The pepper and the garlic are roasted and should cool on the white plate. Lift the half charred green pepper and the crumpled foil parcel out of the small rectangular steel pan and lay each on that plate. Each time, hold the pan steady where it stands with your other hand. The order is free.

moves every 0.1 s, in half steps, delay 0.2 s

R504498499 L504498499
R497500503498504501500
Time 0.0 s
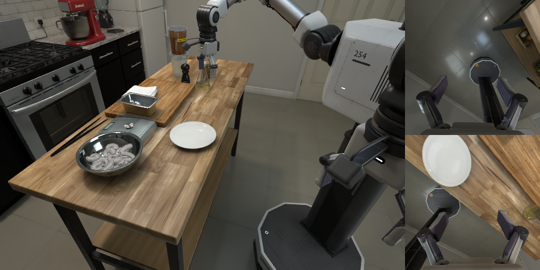C536 R502588484500600500455500589096e557509536 L552569302500600500456500590096e613475332

R486502507496508501500
R466506514491516502500 L502500500
R445510522486524505500
R430516526482530506500 L502500499
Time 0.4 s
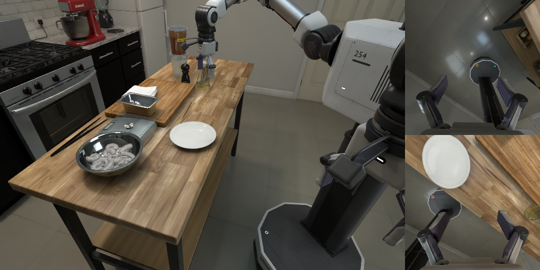C536 R500589485500600498459502591096e557511536 L552569302500600500456500590096e613475332

R423518528480534505500
R423516528480534505500
R423514528480534507460
R421514530480536507460
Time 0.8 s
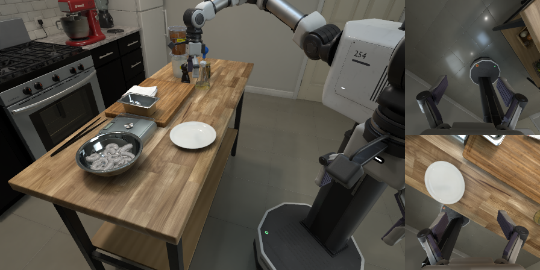C536 R485593491496599486479513597096e554514536 L552569302500600500456500590096e613475332

R421514530480536507460
R419516529480534507460
R419516529480534507482
R419518529480536507500
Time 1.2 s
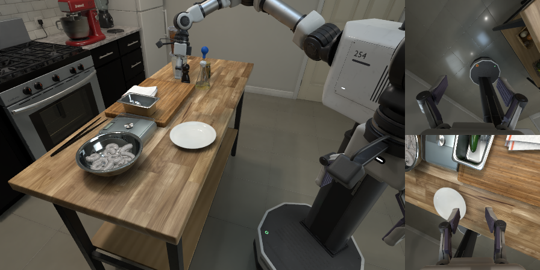C536 R469596497488596473502527596049e548516532 L552569302500600500456500590096e613475332

R416520531482536508500
R418532531484532508500
R419548529486526507500
R435552523490518506500
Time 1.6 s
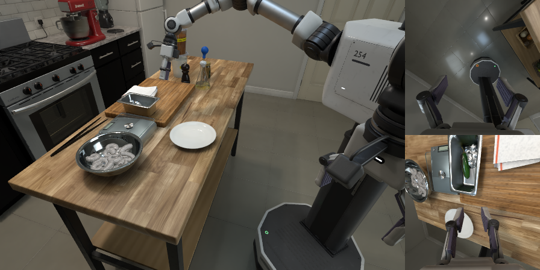C536 R452601503478591465523540589037e539519523 L552569302500600500456500590096e613475332

R457544514
R482526506
R498510500
R504498499
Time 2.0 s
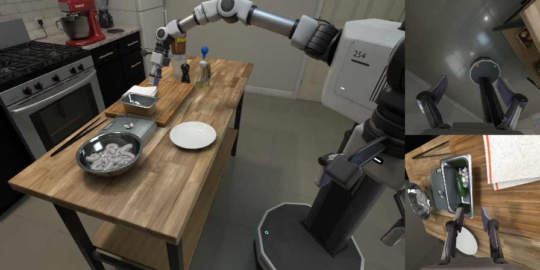C536 R440611508472588462531546584037e527530513 L551569302500600500456500590096e614475332

hold
hold
hold
hold
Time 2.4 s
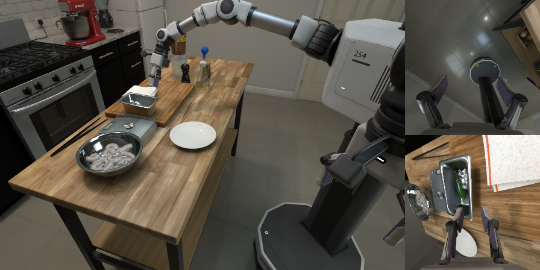C536 R439611508471588462530546584037e526532512 L552569302500600500455500590096e614475332

R507496498
R509494498
hold
R506496499
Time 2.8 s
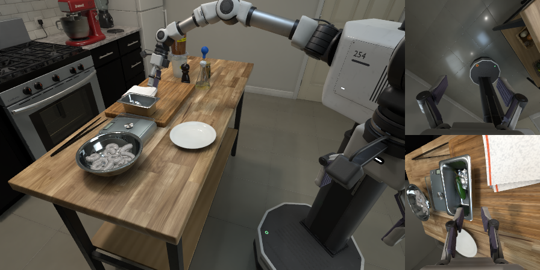C536 R439611507471588462530546584037e526532512 L552569302500600500456500590096e614475332

hold
hold
R497506495500502502500
R490518489501504504500
R478536480502506507500
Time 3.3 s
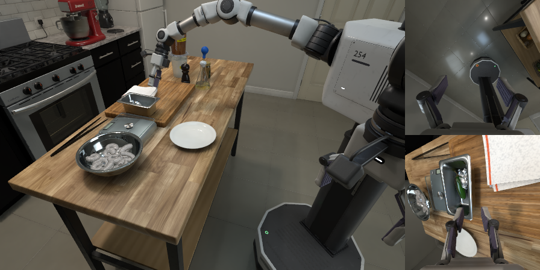C536 R439611507471588462530546583037e526531512 L552569302500600500456500590096e614475332

R469548476502506509500
R469552474502504507500
R475550477
R484538482501502504500
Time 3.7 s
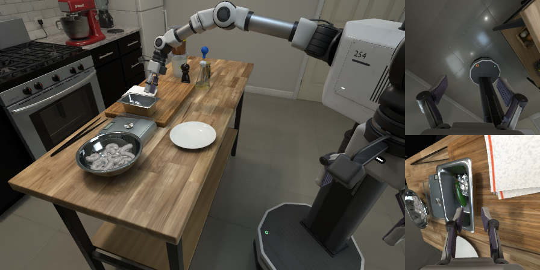C536 R434619504466587464531546583037e523537507 L552569302500600500456500590096e614475332

R493524486
R499508494
R503500497
hold
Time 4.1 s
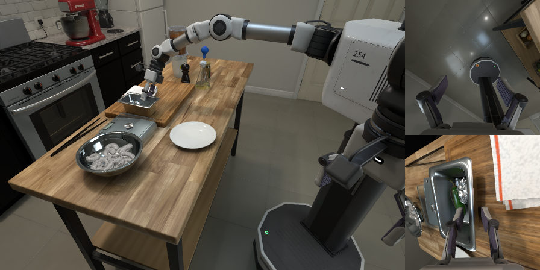C536 R430627501465587465532546583037e519546501 L552569302500600500456500590096e614475332

hold
hold
R504496499500500500463
hold
hold
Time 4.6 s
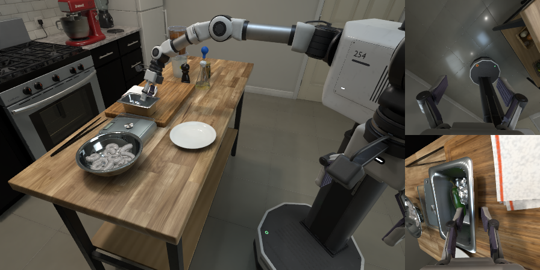C536 R430627501464587465531546583037e519547500 L552569302500600500455500590096e614475332

hold
hold
hold
hold
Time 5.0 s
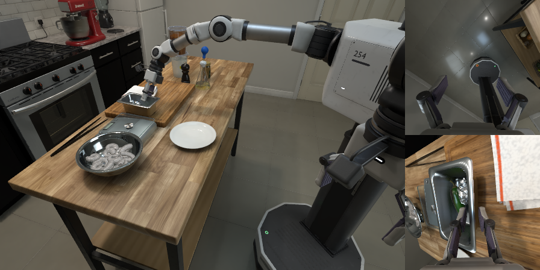C536 R430627501465587465531546583014e519547500 L552569302500600500456500590096e614475332

hold
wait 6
R507496498
hold
hold
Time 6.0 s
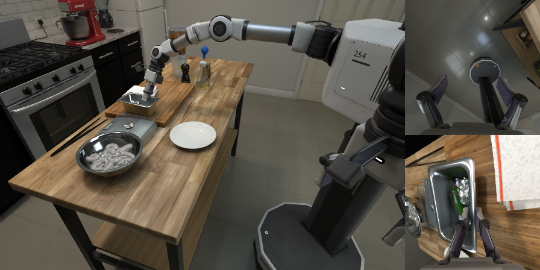C536 R430627501464587465531546583011e519547500 L552569302500600500456500590096e614475332

hold
R507478498 L496506507505500503500
R509460496 L489516518511500507500
R521442481 L477530534522500512500
